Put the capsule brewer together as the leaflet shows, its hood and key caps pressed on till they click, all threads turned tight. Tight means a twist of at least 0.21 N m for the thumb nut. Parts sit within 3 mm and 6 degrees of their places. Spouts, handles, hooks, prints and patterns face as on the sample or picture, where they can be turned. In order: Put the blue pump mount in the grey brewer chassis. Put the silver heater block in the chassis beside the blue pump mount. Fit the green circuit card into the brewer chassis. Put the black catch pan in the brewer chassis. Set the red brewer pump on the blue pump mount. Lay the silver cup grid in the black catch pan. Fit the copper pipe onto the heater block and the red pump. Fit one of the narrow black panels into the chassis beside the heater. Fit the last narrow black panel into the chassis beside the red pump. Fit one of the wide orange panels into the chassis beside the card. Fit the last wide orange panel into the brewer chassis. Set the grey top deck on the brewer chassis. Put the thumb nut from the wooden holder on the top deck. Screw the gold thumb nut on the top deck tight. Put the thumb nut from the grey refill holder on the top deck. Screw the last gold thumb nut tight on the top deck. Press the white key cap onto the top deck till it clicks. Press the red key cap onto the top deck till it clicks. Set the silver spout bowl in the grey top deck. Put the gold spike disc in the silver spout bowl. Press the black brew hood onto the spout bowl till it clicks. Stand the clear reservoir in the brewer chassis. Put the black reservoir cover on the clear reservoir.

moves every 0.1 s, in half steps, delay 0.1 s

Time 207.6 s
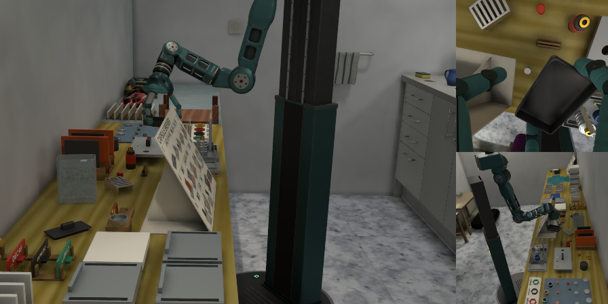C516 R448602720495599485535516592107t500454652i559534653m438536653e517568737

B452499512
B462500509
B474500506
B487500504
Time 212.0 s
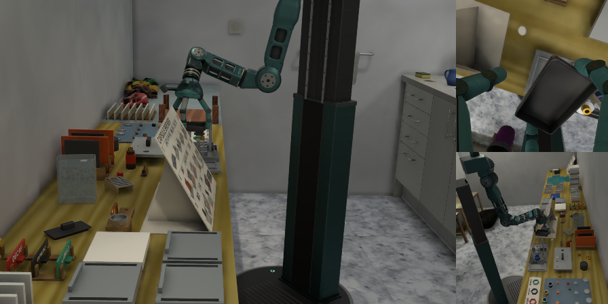C516 R472609727497599485518516597107t500454652i559534653m438536653e540569749

R542596500500470500500
R535590500500476500500
R529578501500482500500
R519558500500488500500
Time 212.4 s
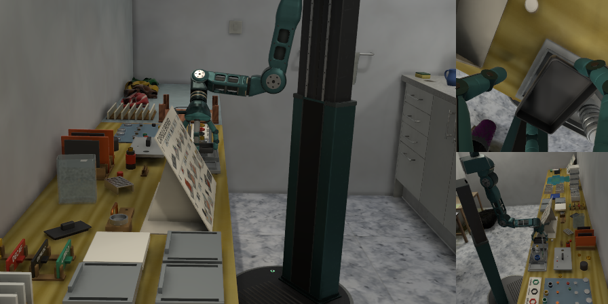C516 R480629727500599484499516599107t500454652i559534653m438536653e545569749

R509538499
R502518499
hold
hold
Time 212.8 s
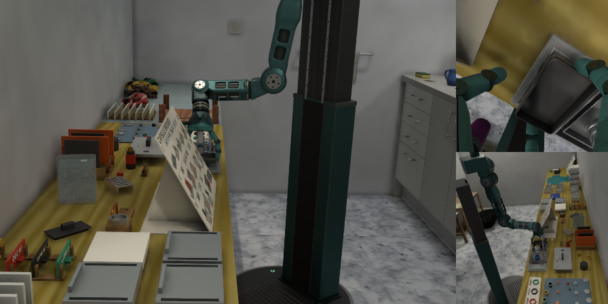C516 R482636727501599484495516599107t500454652i559534653m438536653e545569749

hold
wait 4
R498504501508500505500
R498508501514500508500
R500510500515500510500
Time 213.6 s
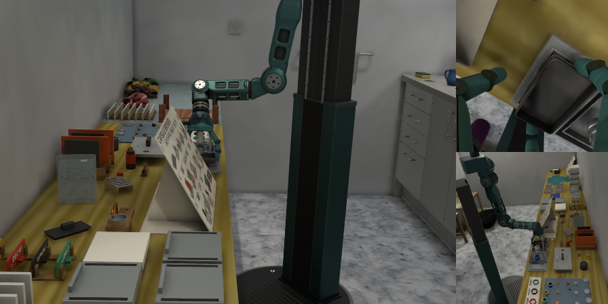C516 R482636727500599486495514599107t500454652i559534653m438536653e546569749

R500510500512502509500
R501512502508502505500
R500510500504500502500
R504508495
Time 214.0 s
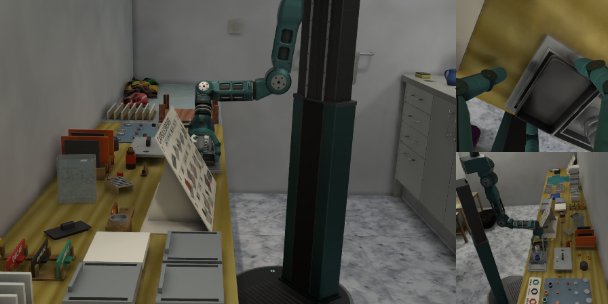C516 R482639728494600495495505600107t500454652i559534653m438536653e549570748

R508504493
R505504497495500496500
R501504502490500492500
R498508504488500491500
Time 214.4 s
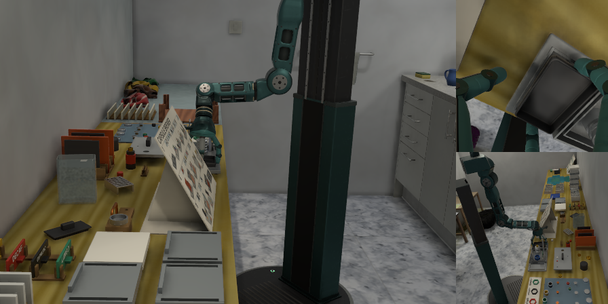C516 R482640727495600494495505600107t500454652i559534653m439535653e549570748

R496510505490500492500
R498506504495500496500
hold
hold
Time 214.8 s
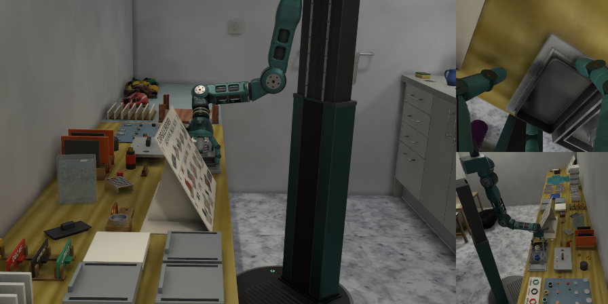C516 R482641728500599488495512599107t500454652i559534652m439535653e545569749

hold
hold
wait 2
Rt500493502i483490502m518490502
Rt500480502i496498502m505497502
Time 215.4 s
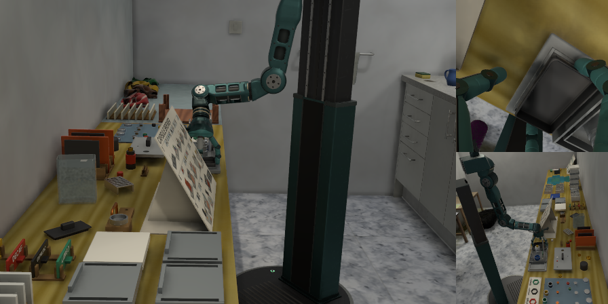C516 R482641728500599488495512599107t500454652i559534652m439535653e545569749

Rt500474500i505503500m497502500
Rt500478499i506504500m496502500
Ri506504499m496502499
Ri505503499
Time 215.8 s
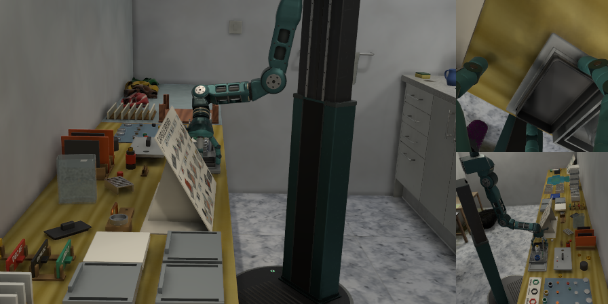C516 R482641728500599488495512599132t500427653i564537653m435537653e545569749

hold
Ri499500500
Rm501500500
hold
hold
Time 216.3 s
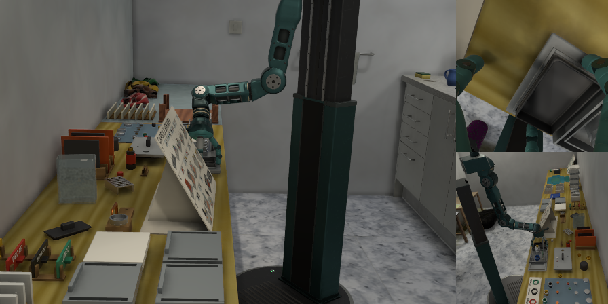C516 R482642728500599488495512599136t500424653i566538652m434538652e545569749

R498478501
R498454504500502500500
R490442515502506499500
R478440530503512498500t500502499i497498500m504498500
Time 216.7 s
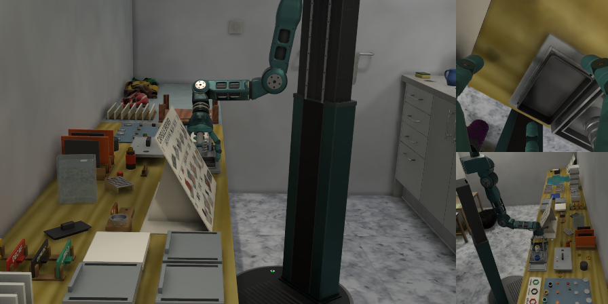C516 R482635728500599488497512599136t500424653i566538652m434538652e546569749

R468438547505520497500t500508499i492495500m509495500
R463438562507526496500t500511500i489494501m512493501
R463442574508530498500t500510500i489494500m512493500
R467448581508534498500t500507500i489494500m511494500
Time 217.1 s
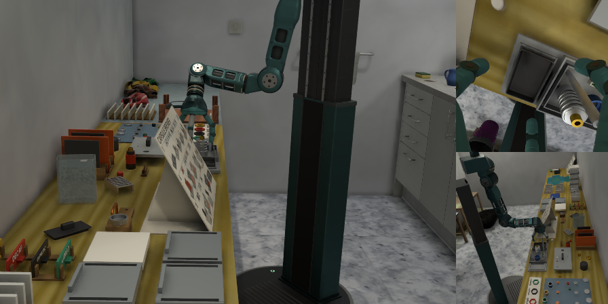C516 R475622740500600492513508599115t500433652i557533653m444532652e543569750

R473454586506536499500t500505500i490494500m511494500
R477458591506536499500t500505500i489494500m511494500
R486466590506534499500t500507500i490494500m510494500
R493476586506534499500t500509500i491495500m504497500
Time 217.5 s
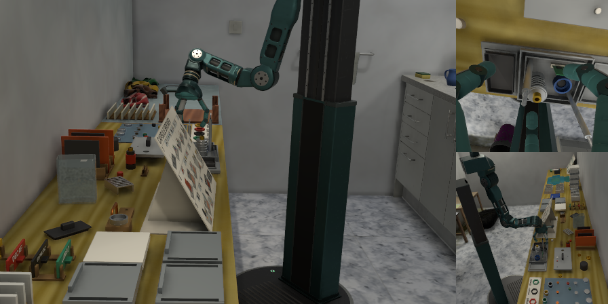C516 R469612759499600496538504592091t500441652i545526652m457525652e538568754

R500494570504528500500t500509500i496497500m504498500
R505510551504518500500t500509500i497498500
R508520528504510500500t500501500i498499500
R504522511t500506499i490494498m510494498
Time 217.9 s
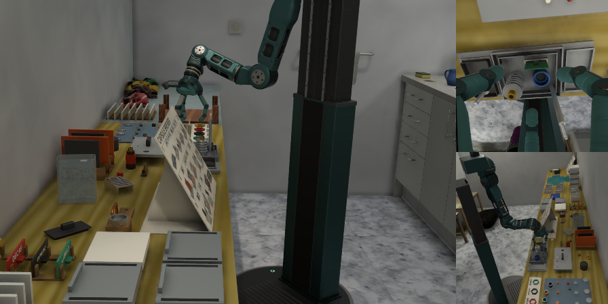C516 R469612773500600499554501584075t500452652i539522653m462522652e537567758

R502516503t500504500i499500500m501500500
Rt500506499i495497499m505497499
Rt500502501i504502501m496502501
hold
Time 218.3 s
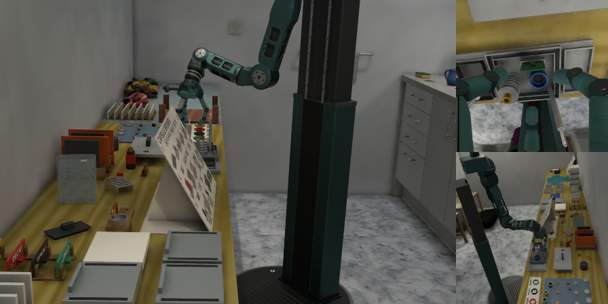C516 R470614773499600500555500584065t500456652i534520652m466520652e537567758

B500500501
B501500511
B502500528
B503500546
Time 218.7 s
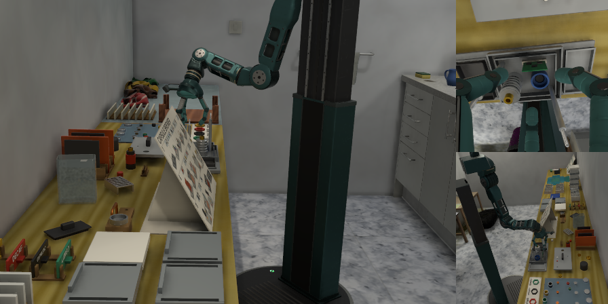C516 R469614771499600500553501585069t500456653i537521653m463521652e537567757

R500500496 B504500557
B505500559
B504500553
B503500539
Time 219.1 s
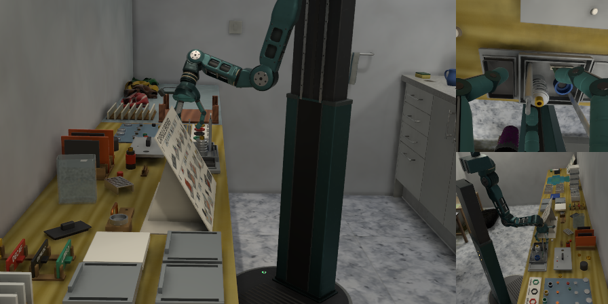C516 R467614753499600500539500592069t500456653i537521653m463521652e537567751

B501500520
R499500504 B505500504
R499500504 B515500498
B530500498
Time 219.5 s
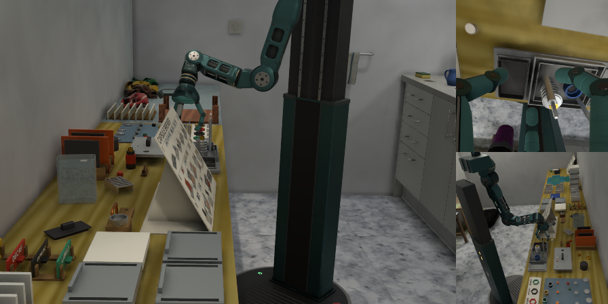C516 R467614746499600500534501594069t500456653i537521653m463521652e537567747

B542500499
B552500499
B559500499
B562500499
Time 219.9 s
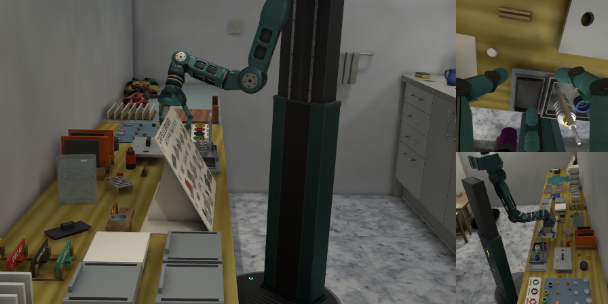C516 R454614732499600500534501594069t500456653i537521653m463521652e526567735

B561500499
B556500499
B549500499
B539500500
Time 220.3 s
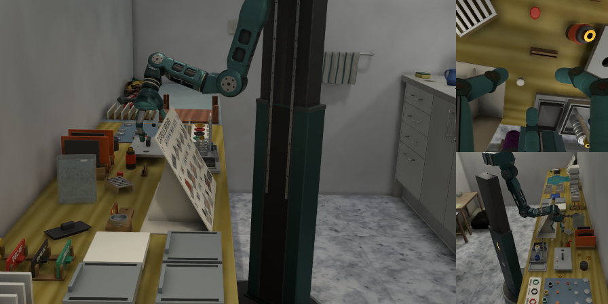C516 R437615713500600500534500594069t500456653i537521653m463521652e508567716

B526500500
B512500500
hold
hold
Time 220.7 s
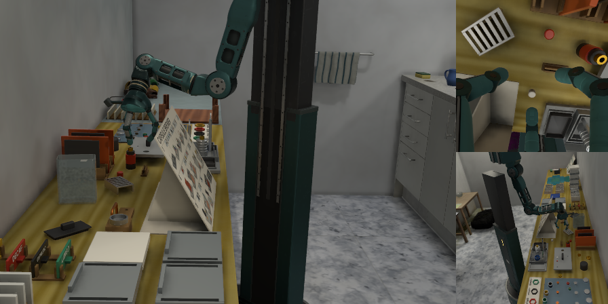C516 R430615705500600500534500594069t500456653i537521653m463521652e500567707

hold
hold
hold
hold
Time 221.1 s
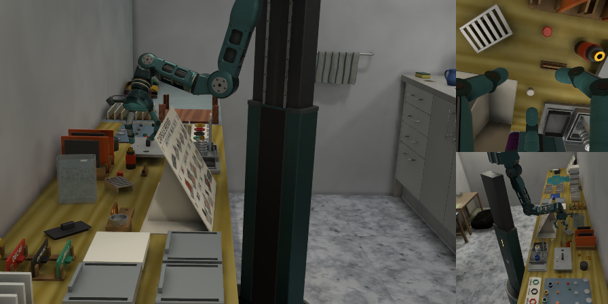C516 R431614707499600500534501594069t500456653i537521653m463521652e501567707

hold
hold
R495490518500504500500t500502500i498499500m501499500
R486486534500510500500t500508500i494496500m506496500
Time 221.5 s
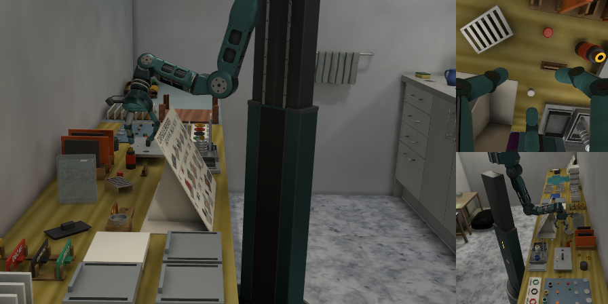C516 R431614707499600500534500594069t500457653i537521653m463521652e500567707

R475492554500518500500t500509500i493496500m507496500
R471504572499524498500t500506499i493496499m507496499
R467514586500526500500i498499500m501499500
R466524591500526500500t500504500i497498500m504498500
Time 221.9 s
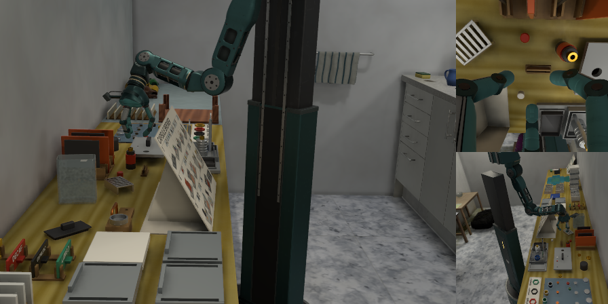C516 R425613720500600499548501588053t500465652i530517652m470517652e496566711

R473532580502524499500t500507498i493496498m507496498
R480534561503520501500t500501500i498499500m501499500
R488532533503512501500t500502499i497498499m503498499
R494526514t500507499i492495498m508495498
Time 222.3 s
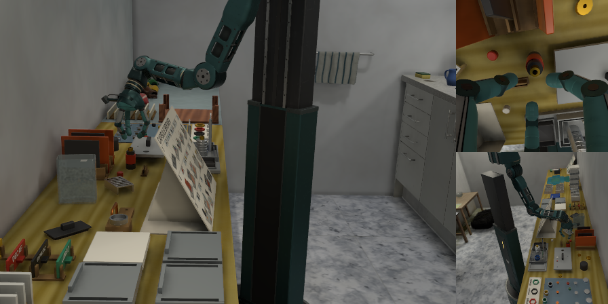C516 R420620735500600500561500579044t500469651i526515652m474515651e490562718

R499516504500502500500t500501500i498499500m501499500
Rt500498501i503502501m497502501
Rm495503502
hold
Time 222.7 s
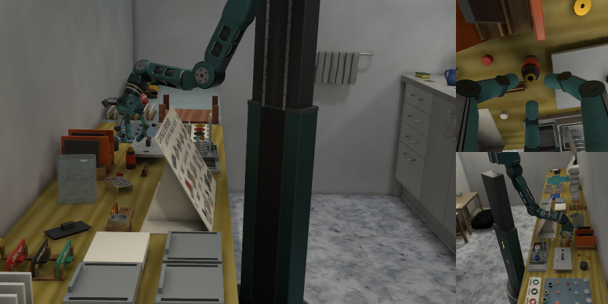C516 R420623736500600500562500578041t500470652i525514652m475515651e489562719

R499502498
R499514496
R499528496501500502500
R499534498
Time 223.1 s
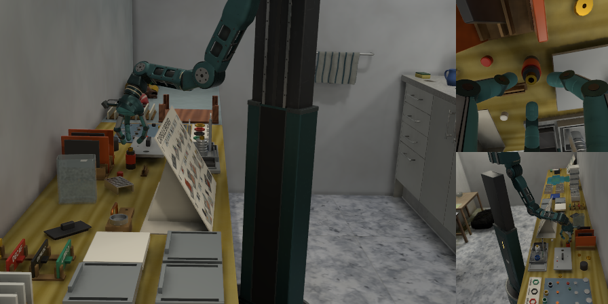C516 R419625736500600500562500578045t500469652i527516652m473515652e489562719

R499536498
R499536498
R500532500
R500520500
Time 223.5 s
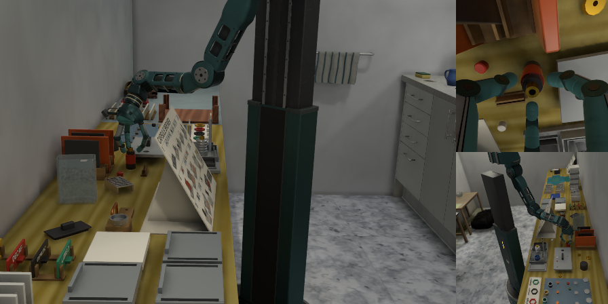C516 R419633736499600500562500578045t500469652i527516652m473515652e488562719

hold
hold
Rt500502500i498499500m502499500
Rt500504500i497498500m504498500
hold
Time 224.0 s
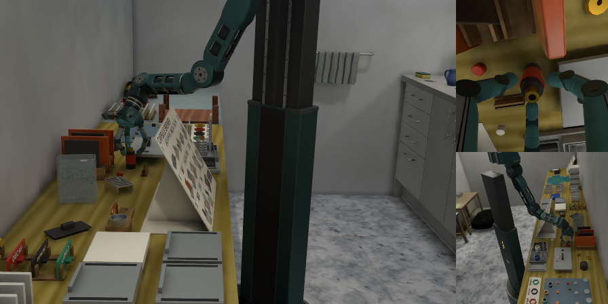C516 R419635736499600500562501578043t500470652i526515652m474515652e487561719

Rt500504500i496498500m504498500
Rt500504500i497498500m504498500
Rt500504500i497498500m504498500
Rt500504500i496498500m504498500
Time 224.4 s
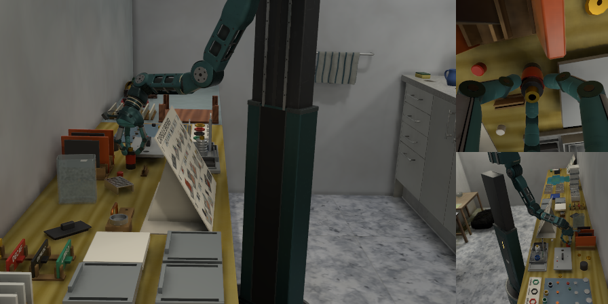C516 R419635736499600500562501578033t500476652i522513652m479512652e487561719

Rt500504500m504498500
Rt500504500i496498500m504498500
Rt500499500i496498500m499500500
Rt500504498i495497498m506496497
Rt500515494i483490491m519489490
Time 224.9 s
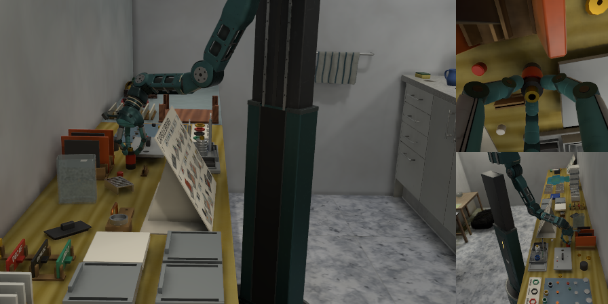C516 R419635736499600500562501578027t500478652i518511653m481511653e487561719

Rt500520490i478487486m525486485
Rt500519491
hold
hold
R503480501
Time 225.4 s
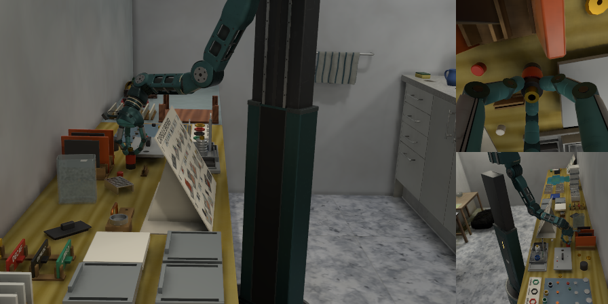C516 R419635736499600500562500578024t500480652i517510651m482510652e487561719

R506460504
R519444515500504500500
R537438524497508499500t500519490i478487486m524485485
R556438539497512499500t500522489i475485484m527484482
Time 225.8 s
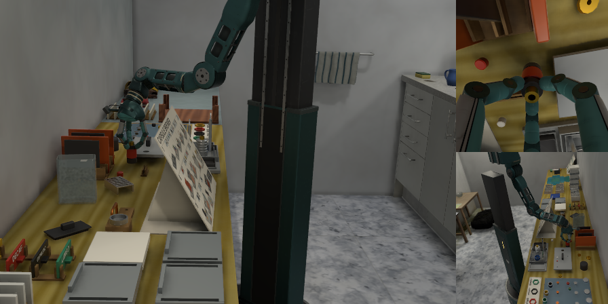C516 R421628737499600500563500577024t500480652i517510651m482510652e490563719

R570444549497516499500t500524487i472484481m530482479
R578456555497518499500t500525486i471483480m531481478
R580464559499518498500m531481478
R581468562501518497500m531481478
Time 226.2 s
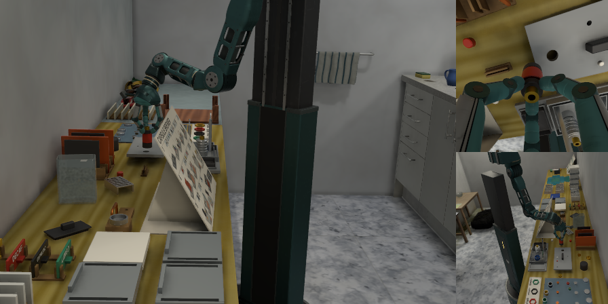C516 R435616747499600498571502570023t500480652i517510651m483510652e499565719

R583472562501518497500
R584478559502520499500
R586482559502520499500
R588488558502520499500
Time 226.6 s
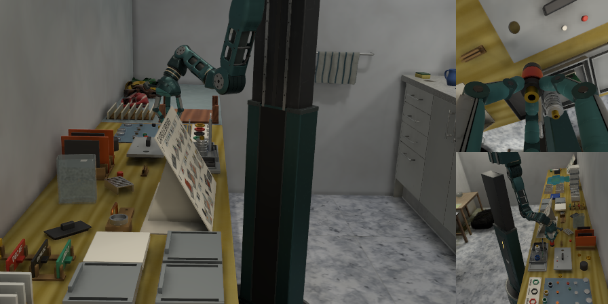C516 R453610760499600499580501559023t500480652i517510651m483510652e507567720

R589496556501520497500m530481478
R582512547501518497500
R572526540502516499500m530481478
R557542532502514499500m530481478
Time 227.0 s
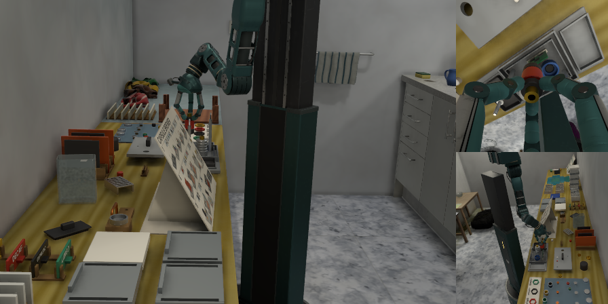C516 R472610772499600499588501547023t500480652i517510651m483510652e512567721

R541550523502512499500m530481478
R525544511m530481478
R512532505m530481478
R503516501502502499500m530481478
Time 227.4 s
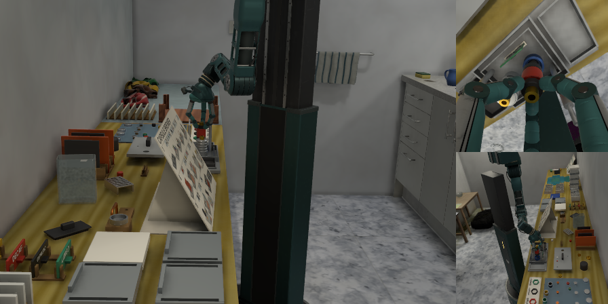C516 R481619777499600500592501540023t500480652i517510651m483510652e515568720

Rm530481478
Rm530481478
R500498500m530481478
Ri472483480m530480478
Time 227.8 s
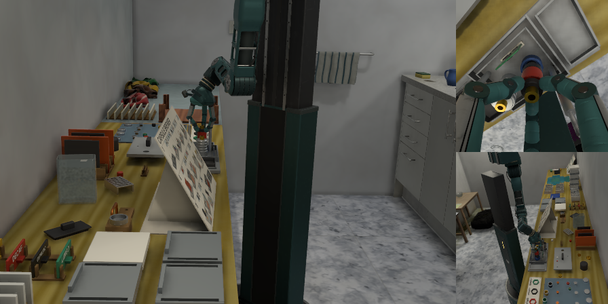C516 R482622777499600501592500539023t500480652i517510651m483510652e515568720

Rm530480478
Ri472483480m530480478
R500500500i472483480m530480478
Ri472483480m530480478
Ri472483480m530480478
Ri472483480m530480478
Ri472483480m530480478
R500500500497500499500i472483480m530480478
R500504500i472483480m530480478
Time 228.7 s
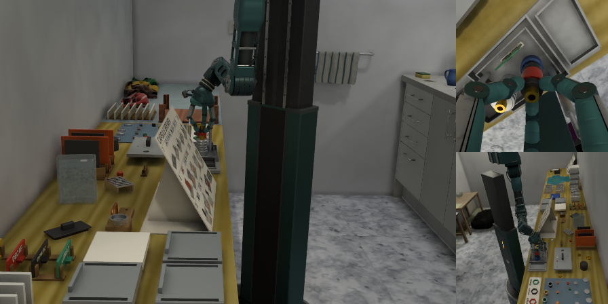C516 R482622777499600501592500539023t500480652i517510651m483510652e515568720

R500506500498500501500i472483480m530480478
R500504500498500501500i472483480m529480478
Ri472483480m529480478
Ri472483480m529480478
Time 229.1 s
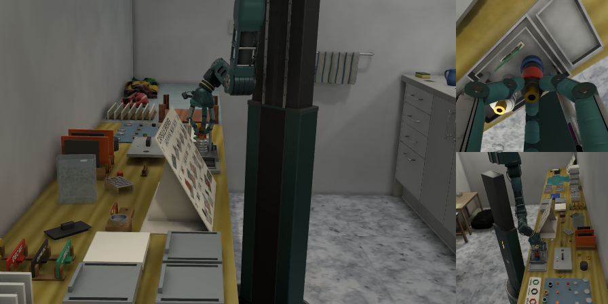C516 R481623777500600499592501539023t500480652i517510651m483510652e515568721

Ri472483480m529480478
Ri472483480m529480478
R502502499i472483480m529480478
R502506499i472483480m529479478
R501508497i472483480m529479478
R499508498i472483480m529479478
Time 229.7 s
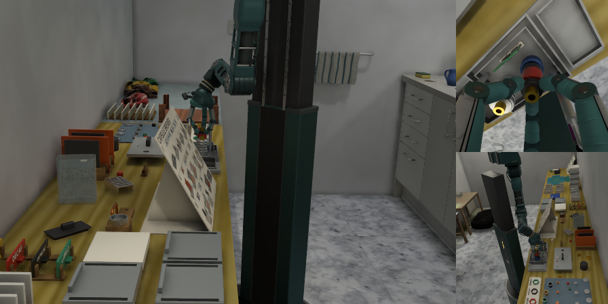C516 R482624777500600499592501539023t500480652i517510651m483510652e515568721

R500510500i472483480m529479478
R500508500i472483480m529479478
Ri472483480m529479478
Ri472483480m529479478
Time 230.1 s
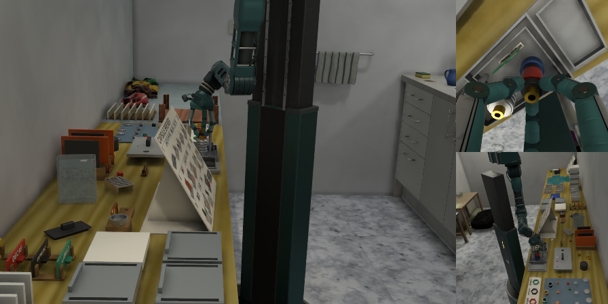C516 R482626777500600499592501539023t500480652i517510651m483510652e515568721

Ri472483480m529479478
Ri472483480m529479478
R500506500i472483480m529479478
R500512500i472483480m529479478
R502516499i472483480m529479478
R502520499i472483480m529479478
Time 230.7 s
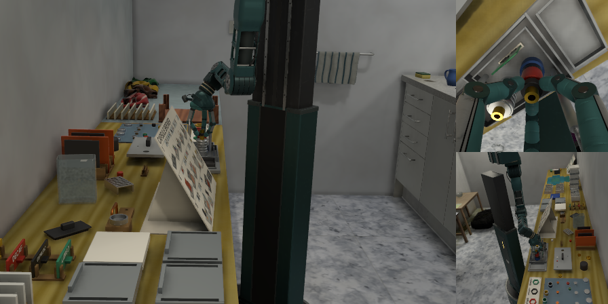C516 R481627777500600499592501539023t500480652i517510651m483510652e515568721

R500522500i472483480m529479478
R500524500500500500500i472483480m529479478
R500520500i472483480m529479478
hold
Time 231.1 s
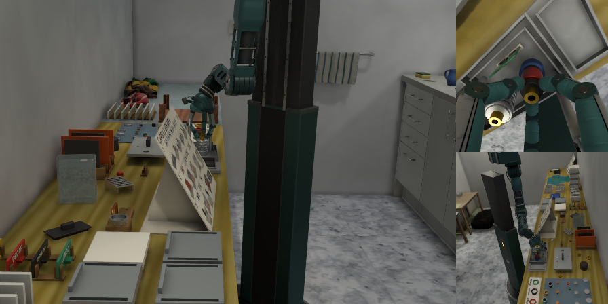C516 R481629777499600499592501539023t500480652i517510651m482510652e515567721

hold
R501510497
R501502497
R501500497
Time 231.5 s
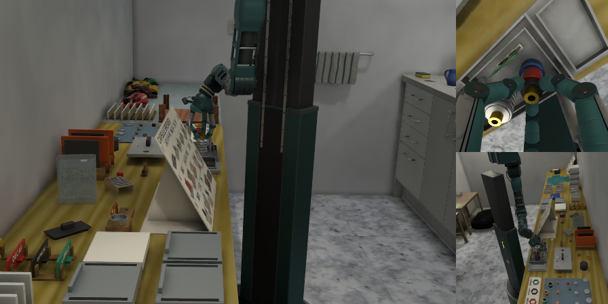C516 R481628777499600500592501539023t500480652i517510651m482510652e515568721

hold
hold
R502502499t500519490i477487486m525486485
Rt500507497i492495496m509495496
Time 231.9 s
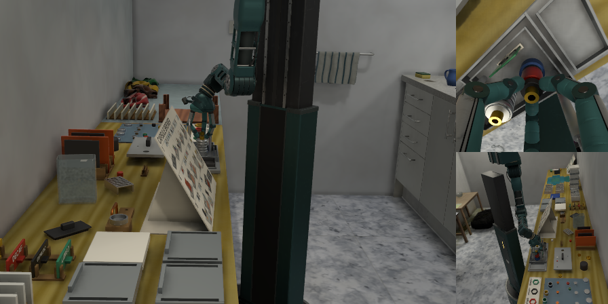C516 R482628777499600499592501539023t500480652i517510651m483510652e515568721

Rt500499500i501500500m499500500
R500504500t500499500
Rt500499500i501501500m499501500
Rt500498500i501501500m499501500
Rt500497500i503502500m497502500
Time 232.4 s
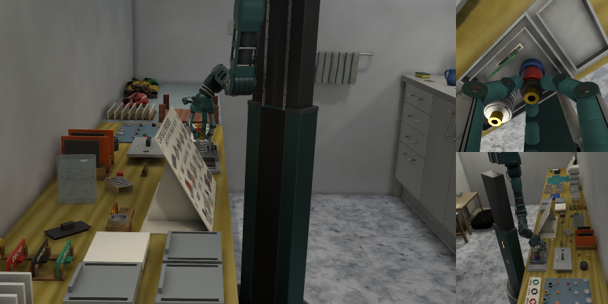C516 R482629777499600499592501539028t500478652i519511652m480511652e515568721

hold
Rt500498500
Ri502501500m498501500
Rt500499500i502501501
Rt500499500
hold
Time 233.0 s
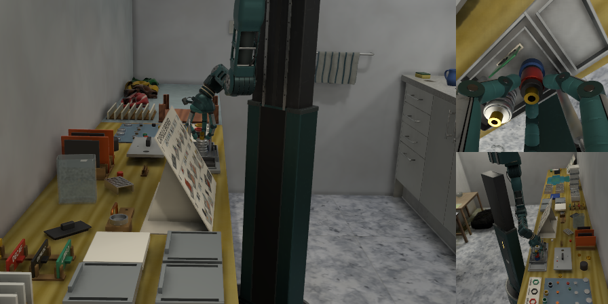C516 R482629777499600499592501539037t500474652i523513652m477513652e515568721

Rt500499500
hold
R500494500
R500474500
R499452498
R495440491500498500500
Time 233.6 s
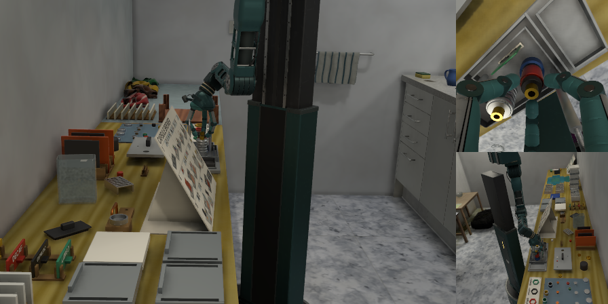C516 R482625777499600499592501539037t500473652i523513652m477514652e515568721

R488436481501496502500
R473432462503494501500
R463430445507490502500
R456434428507488502500
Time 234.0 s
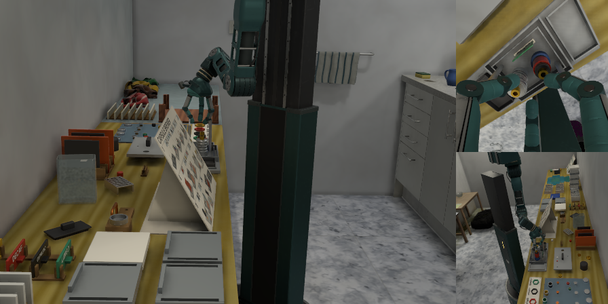C516 R478611771498600501591501542038t500473652i523513653m477514652e515568718

R453446418505484503500
R451466413503478501500
R449486411500474500500
R445504413497470499500
